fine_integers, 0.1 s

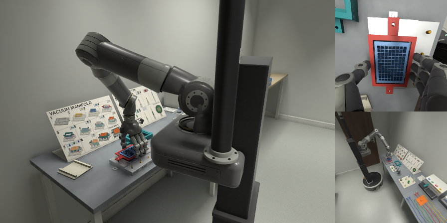R 496 -199 860, -1 1 -100, -98 20 1, 107, tips 0 -66 176, 30 64 178, 0 64 178, -30 64 178. Base. Camera -165 668 1467, 42 -84 -34, -89 -45 -1
49645,-19860,86026,19810,-24347,-226,10719,0,-6632,17607,3034,6412,17790,0,6417,17788,-3034,6436,17820,0,0,0

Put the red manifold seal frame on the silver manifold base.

49653,-19858,85115,19814,-24354,-209,9230,0,-5484,17662,3034,5753,17817,0,5756,17815,-3034,5880,17848,-4,0,1
